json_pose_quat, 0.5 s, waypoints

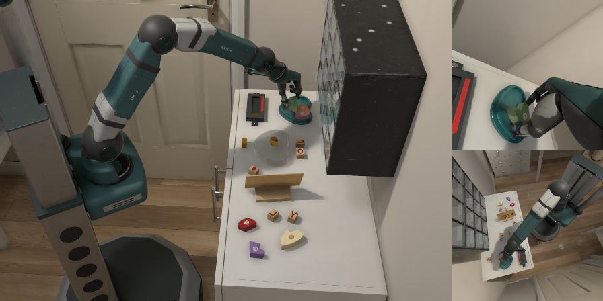R 699 19 861, 10 -21 -97, 95 30 4, 25, tips 15 18 125, 15 72 125, 7 45 65. Base. Camera -44 -1013 1855, 31 65 -70, 89 -45 -2
{"arm": {"position": [0.699, 0.019, 0.861], "rotation": [0.104, 0.588, 0.801, -0.053], "gripper": 0.025, "thumb": [0.015, 0.018, 0.125], "index": [0.015, 0.072, 0.125], "middle": [0.007, 0.045, 0.065]}, "base": [0.000, 0.000, 0.000]}

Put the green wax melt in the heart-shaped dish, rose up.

{"arm": {"position": [0.698, 0.021, 0.856], "rotation": [0.092, 0.593, 0.798, -0.053], "gripper": 0.010, "thumb": [0.016, 0.027, 0.124], "index": [0.016, 0.064, 0.124], "middle": [0.007, 0.045, 0.064]}, "base": [0.000, 0.000, 0.001]}
